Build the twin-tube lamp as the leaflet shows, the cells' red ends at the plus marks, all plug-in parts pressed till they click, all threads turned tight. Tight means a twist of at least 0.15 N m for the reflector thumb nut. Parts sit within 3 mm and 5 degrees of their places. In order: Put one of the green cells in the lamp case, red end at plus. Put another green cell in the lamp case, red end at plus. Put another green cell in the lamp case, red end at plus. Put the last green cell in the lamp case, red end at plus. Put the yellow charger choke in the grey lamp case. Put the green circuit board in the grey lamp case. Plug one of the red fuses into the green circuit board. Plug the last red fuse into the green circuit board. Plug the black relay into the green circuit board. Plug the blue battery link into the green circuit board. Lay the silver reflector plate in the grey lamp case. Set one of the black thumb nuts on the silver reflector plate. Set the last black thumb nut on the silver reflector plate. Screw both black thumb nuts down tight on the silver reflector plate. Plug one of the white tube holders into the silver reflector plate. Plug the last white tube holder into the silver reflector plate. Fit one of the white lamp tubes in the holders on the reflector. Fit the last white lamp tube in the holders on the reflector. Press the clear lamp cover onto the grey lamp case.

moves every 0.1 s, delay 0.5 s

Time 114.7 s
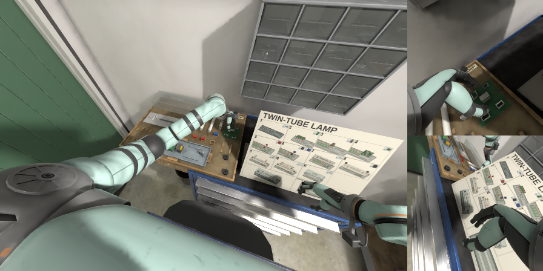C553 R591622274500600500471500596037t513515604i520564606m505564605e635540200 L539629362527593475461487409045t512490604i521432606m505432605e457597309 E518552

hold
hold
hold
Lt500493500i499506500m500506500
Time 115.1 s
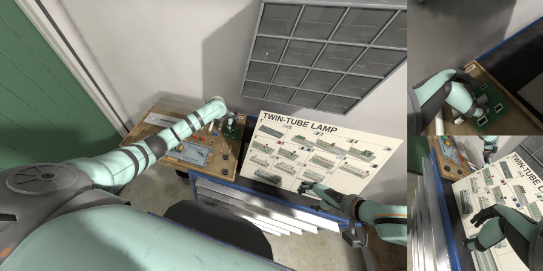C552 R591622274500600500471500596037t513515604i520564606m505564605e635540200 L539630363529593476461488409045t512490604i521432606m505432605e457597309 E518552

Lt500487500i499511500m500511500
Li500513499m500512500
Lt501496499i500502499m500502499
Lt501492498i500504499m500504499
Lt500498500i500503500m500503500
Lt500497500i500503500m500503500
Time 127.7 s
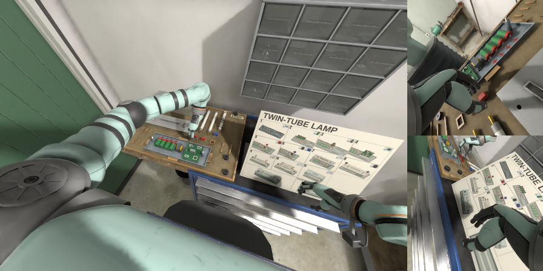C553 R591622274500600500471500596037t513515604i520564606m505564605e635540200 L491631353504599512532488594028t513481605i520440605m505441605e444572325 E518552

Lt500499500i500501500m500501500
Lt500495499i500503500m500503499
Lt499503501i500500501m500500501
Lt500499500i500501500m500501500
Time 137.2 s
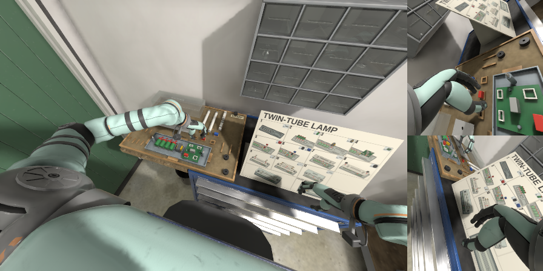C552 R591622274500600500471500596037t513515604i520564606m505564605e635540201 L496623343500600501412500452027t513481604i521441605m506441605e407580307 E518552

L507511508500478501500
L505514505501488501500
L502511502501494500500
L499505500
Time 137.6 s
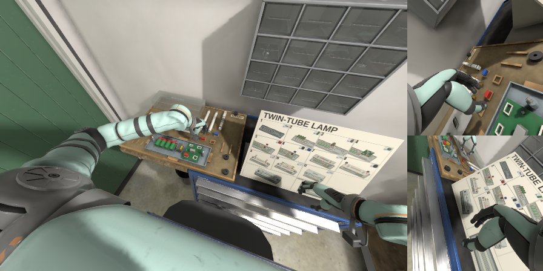C552 R591622274500600500471500596037t513515604i520564606m505564605e635540201 L499624347500600500447500415027t513481604i521441605m506441605e415587308 E518552

hold
hold
hold
hold
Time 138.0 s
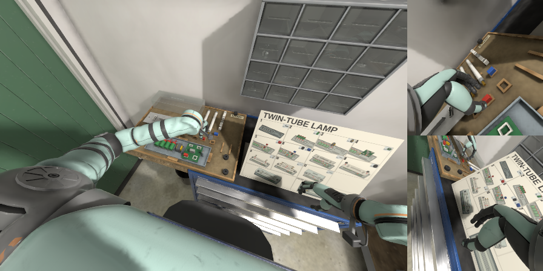C553 R591622274500600500471500596037t513515604i520564606m505564605e635540200 L502630350500600499468499405027t513481604i521441605m506441605e422593308 E518552

hold
hold
L499506498t500495500i499505500m499504500
L499512497i499502499m499502499
L499510497501501500500t500499500i500502500m500502500
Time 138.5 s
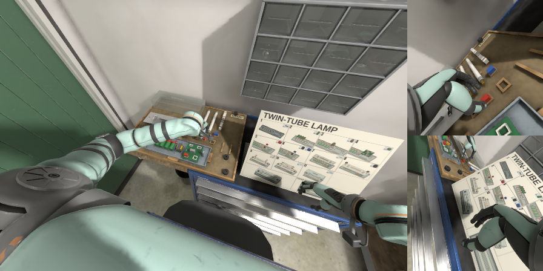C552 R591622274500600500471500596037t513515604i520564606m505564605e635540201 L502630350500600500468500405027t513481604i521441605m506441605e422593308 E518552

L499506498t500499500i500501500m500501500
L499503499t501492498i500505499m500504499
Lt500499500i499500500m500501500
Lt500493498i500503499m500503499
Lt499503501i500499501m500500501
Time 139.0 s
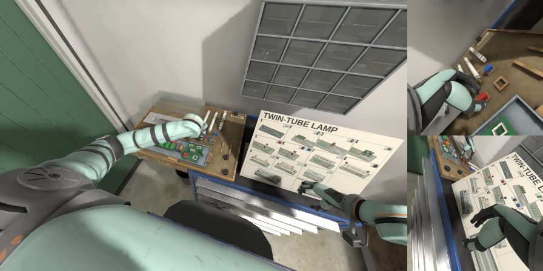C552 R591622274500600500471500596037t513515604i520564606m505564605e635540200 L502634349500600500468500405021t513477604i520444605m505443605e422595306 E518552

Lt500498500i500501500m500501500
Lt500500502i500502501m500503501
Lt500498501i500504501m500504501
Lt500497500i500504500m500504500
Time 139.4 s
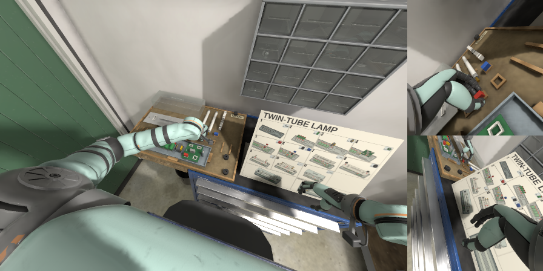C552 R591622274500600500471500596037t513515604i520564606m505564605e635540200 L502635349500600500467500405015t513474603i520446605m505446604e422595306 E518552

Lt500495500i500506500m500505500
Lt500498500i500506500m500506500
Lt500497499i500502499m500502499
Lt501490496i499504498m500504497
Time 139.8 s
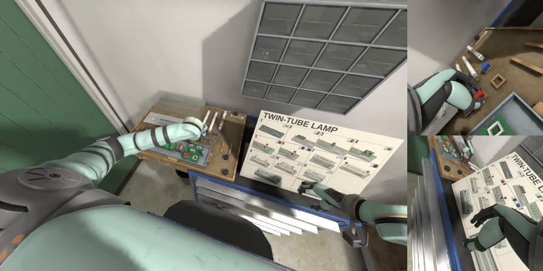C552 R591622274500600500471500596037t513515604i520564606m505564605e635540200 L502635349500600500467500405013t513473604i520447605m505448605e422595306 E518552

Lt502483494i499506497m499507496
Lt502484494m499508496
Li498509497m499509496
hold
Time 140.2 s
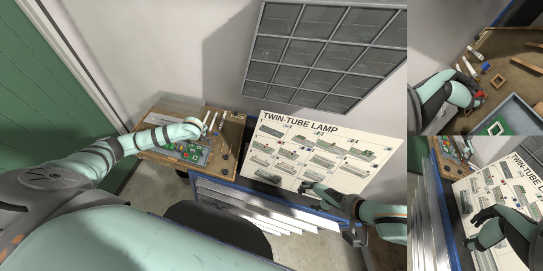C552 R591622274500600500471500596037t513515604i520564606m505564605e635540200 L502635349500600500468500405008t513472605i520451606m505451607e422595306 E518552

hold
L499492499
L497485498
L490478492
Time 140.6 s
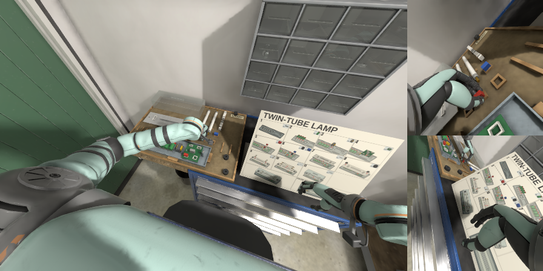C553 R591622274500600500471500596037t513515604i520564606m505564605e635540200 L502635349500600500467500405006t513469604i521451606m505450606e422595306 E518552

L481476486500499500500
L472484479
L467495475
L474504480
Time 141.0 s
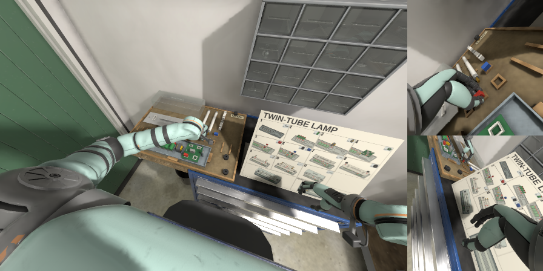C553 R591622274500600500471500596037t513515604i520564606m505564605e635540200 L502633349500600500467500405006t513470604i520451606m505451605e422594306 E518552

L485509489
L493508496
L498504499
hold
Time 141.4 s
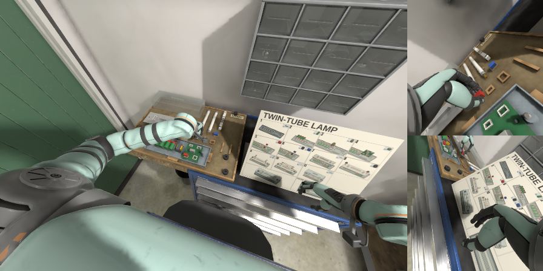C553 R591622274500600500471500596037t513515604i520564606m505564605e635540200 L492626342500600501468501405006t513470604i520451606m505451605e410592302 E518552

hold
hold
hold
hold
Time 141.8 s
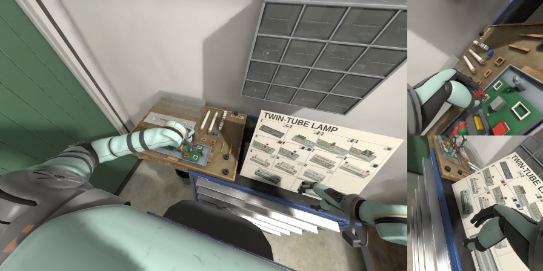C552 R591622274500600500471500596037t513515604i520564606m505564605e635540201 L487629338500600501468500405006t513470604i520451606m505451605e407592299 E518552

L500500499502500499500
L500502498503500499500
L499503498502500499500
L499503499
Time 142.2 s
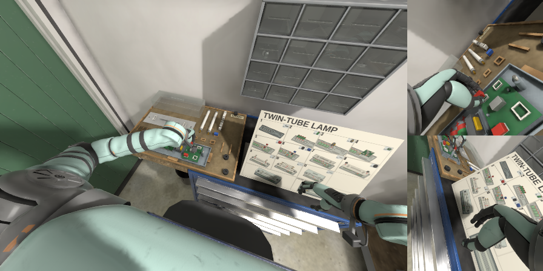C552 R591622274500600500471500596037t513515604i520564606m505564605e635540201 L487630338500600500468500405006t513470604i520451606m505451605e407592299 E518552

L499503499
hold
L499501499
hold
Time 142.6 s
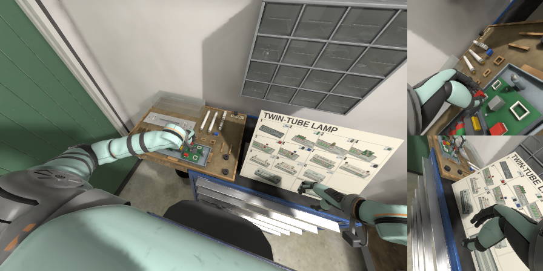C552 R591622274500600500471500596037t513515604i520564606m505564605e635540201 L487631338501600503468503405006t513470604i520451606m505451605e406593297 E518552

hold
L499503499t502482493i498510496m500510495
L499506499i498511496
L499507499
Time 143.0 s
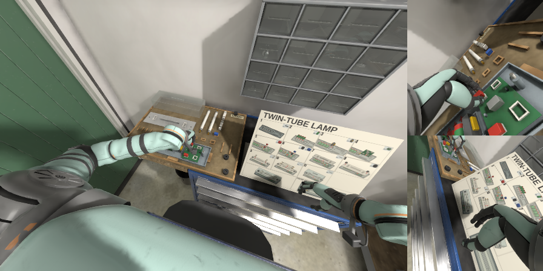C552 R591622274500600500471500596037t513515604i520564606m505564605e635540201 L487632338501600504468504405006t513470604i520451606m505451605e406593297 E518552

L499507499t502481493
L499507499
L499507499
hold
L499504499
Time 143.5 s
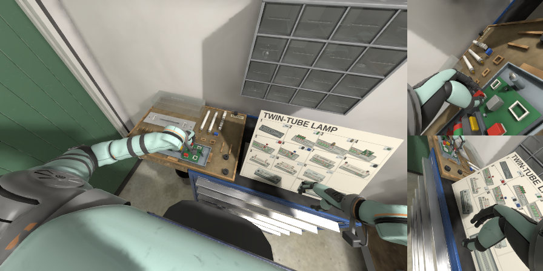C552 R591622274500600500471500596037t513515604i520564606m505564605e635540201 L487632338501600504468504405005t512470604i519452605m506452605e406593297 E518552

L499502499
L499499499
L499498499
L499496499
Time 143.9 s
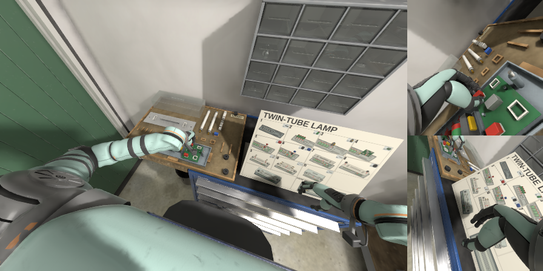C552 R591622274500600500471500596037t513515604i520564606m505564605e635540201 L487633338501600504468504405005t512470604i519452606m506452605e406594297 E518552

L500495499
hold
hold
hold
hold
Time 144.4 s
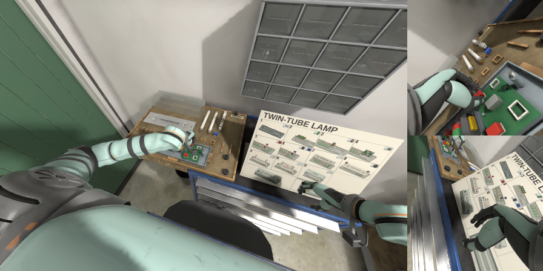C553 R591622274500600500471500596037t513515604i520564606m505564605e635540200 L487632338501600503468503405006t513470604i519452606m506451605e406593296 E518552

R481499505500487500500 L499500500t501490497i499505498m499505498
R463499511500474500500 L499501500t500499500i500501500m500501500
R458498513500469500500 Lt500501500i500499500m500499500
R459498513500468500500 L499499499t500501500i500498500m500498500
R460498512500467500500 L499497499t500502499m500498499
